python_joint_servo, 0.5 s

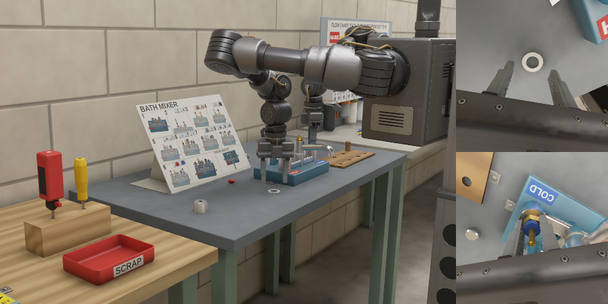R joints 102 12 -110 106 -71 7 136, 478 -91 922, 0 -1 -100, -73 69 0, 24. L joints 100 29 -121 127 -63 -8 -37, 404 209 865, 1 -1 -100, -66 -75 0, 56. Torso joints 727. Base. Camera -585 1430 1304, 68 -70 -22, -72 -70 1
right.servo_j([1.782, 0.211, -1.912, 1.850, -1.237, 0.119, 2.379])
right.gripper.move(0.024)
left.servo_j([1.750, 0.501, -2.113, 2.223, -1.105, -0.147, -0.646])
left.gripper.move(0.056)
torso.move(0.727)
base.move(0.000, 0.000, 0.000)

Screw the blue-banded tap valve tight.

right.servo_j([1.791, 0.206, -1.924, 1.850, -1.223, 0.127, 2.926])
right.gripper.move(0.016)
left.servo_j([1.752, 0.501, -2.113, 2.225, -1.105, -0.146, -0.645])
